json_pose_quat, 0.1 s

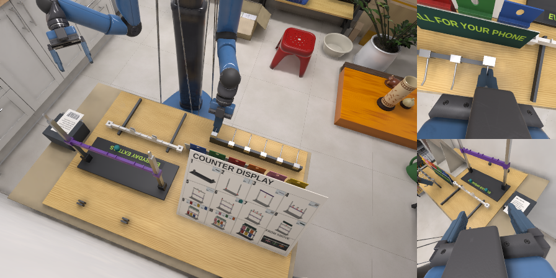R 416 -313 1112, 66 50 -56, 61 -79 0, 94. L 476 247 931, 48 -8 -87, -16 -99 0, 3. Base. Camera 985 257 1763, -48 -4 -88, -18 98 5
{"right": {"position": [0.416, -0.313, 1.112], "rotation": [0.151, -0.836, -0.285, -0.444], "gripper": 0.094}, "left": {"position": [0.476, 0.247, 0.931], "rotation": [0.019, 0.964, -0.079, 0.252], "gripper": 0.003}, "base": [0.000, 0.000, 0.000]}

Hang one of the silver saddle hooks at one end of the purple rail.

{"left": {"position": [0.493, 0.212, 0.947], "rotation": [0.020, 0.964, -0.080, 0.252], "gripper": 0.000}}
